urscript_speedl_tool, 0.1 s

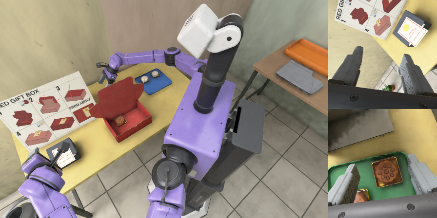R -361 849 812, -53 79 -32, -51 0 86, 78. L -386 600 225, -53 62 57, 57 76 -30, 61. Base. Camera 940, 3 80 60, 100 -4 0

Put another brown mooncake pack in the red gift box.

speedl(in_tool([-0.046, -0.001, 0.055, 0.00, 0.00, 0.00]), a=5) # right
rq_move(43) # right
speedl(in_tool([0.000, 0.000, 0.000, 0.00, 0.00, 0.00]), a=5) # left
rq_move(89) # left
set_base([0.000, 0.000, 0.00])
